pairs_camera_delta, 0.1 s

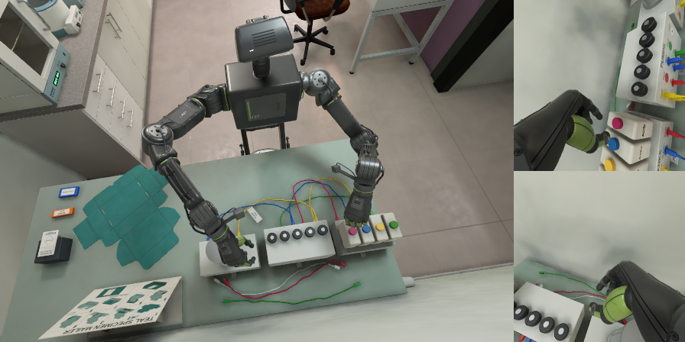R -17 265 781, 53 27 80, 15 90 -40, 14, tips 15 27 124, 15 67 125, 6 44 74, -10 41 65, -21 39 59. L 355 175 874, 38 54 75, 53 -79 31, 13, tips 15 -27 124, 15 -67 125, 6 -43 74, -10 -40 66, -22 -39 60. Base. Camera 1175, -7 -42 -91

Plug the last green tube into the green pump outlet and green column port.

R: position x=+0 y=+0 z=+0 grip=-1 thumb thumb_x=+0 thumb_y=+0 thumb_z=+0 index index_x=+0 index_y=-1 index_z=+0 middle middle_x=+0 middle_y=+0 middle_z=+0 ring ring_x=+0 ring_y=+0 ring_z=+0 little little_x=+0 little_y=+0 little_z=-1 | L: position x=+0 y=+0 z=+0 grip=-1 thumb thumb_x=+0 thumb_y=+0 thumb_z=+0 index index_x=+0 index_y=+0 index_z=+0 middle middle_x=+0 middle_y=+0 middle_z=+0 ring ring_x=+0 ring_y=+0 ring_z=+0 little little_x=+1 little_y=+0 little_z=+0 | base forward=+41 left=-41 turn_left=+0.1
